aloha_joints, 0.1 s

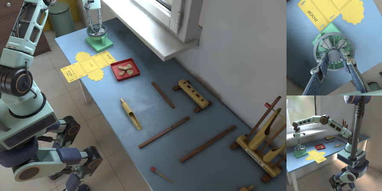R joints -34 54 -1 54 1 71 152, 574 365 860, 0 0 -100, -88 48 0, 35. Torso joints 264. Base. Camera 66 -737 1632, 39 49 -78, 78 -62 0
[-0.596, 0.951, -0.012, 0.947, 0.011, 1.243, 2.661, 0.26, 0.264, 0.000, 0.000, 0.000]

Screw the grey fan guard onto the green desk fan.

[-0.627, 0.941, -0.076, 0.968, 0.067, 1.225, 2.941, 0.19, 0.264, 0.000, 0.000, 0.000]
